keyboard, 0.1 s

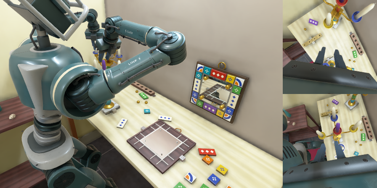R -182 332 863, -36 85 39, 74 0 67, 30. L -279 375 1164, 1 97 26, 100 0 -4, 30. Base. Camera 707, 1 53 85, 100 -1 0

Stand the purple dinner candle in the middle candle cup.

B -18 0 0.1
